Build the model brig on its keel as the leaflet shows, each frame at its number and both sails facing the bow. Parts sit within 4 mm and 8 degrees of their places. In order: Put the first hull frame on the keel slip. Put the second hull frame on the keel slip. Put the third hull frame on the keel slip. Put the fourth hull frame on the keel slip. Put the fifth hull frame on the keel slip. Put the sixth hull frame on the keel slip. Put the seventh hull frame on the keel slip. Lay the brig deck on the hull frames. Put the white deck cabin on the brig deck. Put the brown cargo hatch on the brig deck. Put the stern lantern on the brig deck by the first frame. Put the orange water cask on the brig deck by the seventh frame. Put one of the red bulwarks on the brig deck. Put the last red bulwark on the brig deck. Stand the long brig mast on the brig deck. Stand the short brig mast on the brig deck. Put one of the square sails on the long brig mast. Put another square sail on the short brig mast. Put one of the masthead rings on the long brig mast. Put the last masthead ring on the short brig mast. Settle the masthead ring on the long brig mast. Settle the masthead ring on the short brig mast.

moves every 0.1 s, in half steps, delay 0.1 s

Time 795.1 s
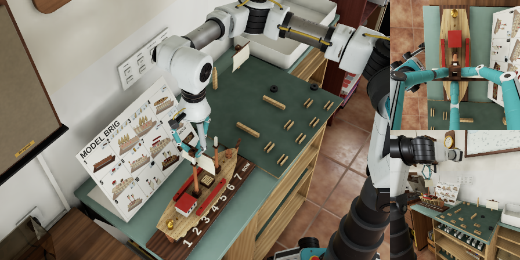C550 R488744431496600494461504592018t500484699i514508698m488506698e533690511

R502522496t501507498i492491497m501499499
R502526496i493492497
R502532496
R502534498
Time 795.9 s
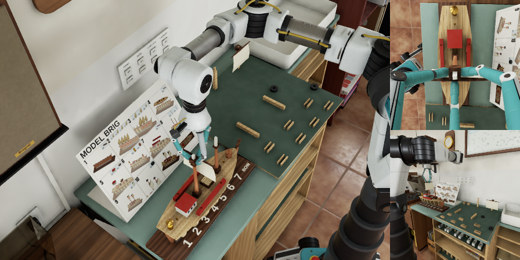C550 R488753431496600494460504592018t500483699i514508699m488506698e533694512

hold
hold
Rt500506498i494493497m501500499
Rt500505499
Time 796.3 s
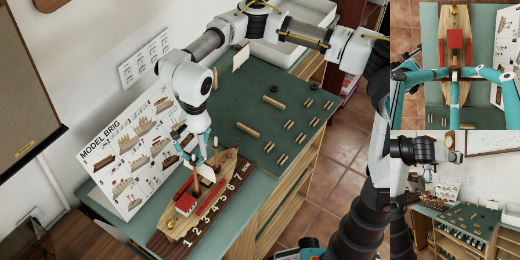C550 R488754431496600494461504592018t500483699i514508699m488506698e533695512

hold
Rt500507498i493492497m501499500
Rt500504499i496496499
Rt500500499i500500501m501500500
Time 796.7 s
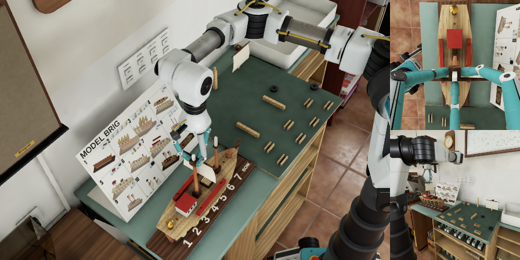C550 R488754431496600494461504592019t500483699i514508699m488507698e533695512

Rt500499500i501500500m499501500
Rt500498500i501500500m498501500
Rt500498500i502501499m497502500
Rt500497500i503501500m497502500
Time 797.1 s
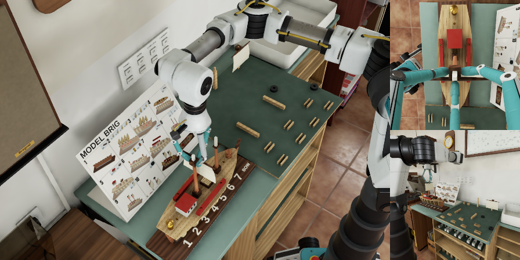C550 R488754431496600494461504592022t500481699i516509699m487508698e533695512

Rm497502500
Rt500498500i502501500m496502500
Rt500498501i502502500m496502501
hold
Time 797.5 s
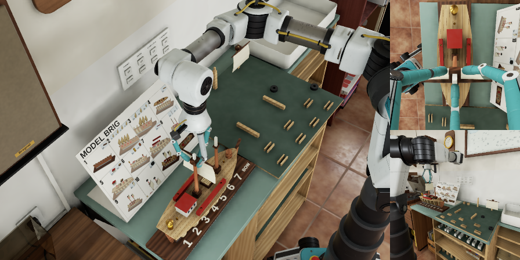C550 R488754431496600494461504592031t500478699i519511699m482510698e533695512

Rm498501501
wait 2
R504472496e500484498
R504450496e500470496
R502432496
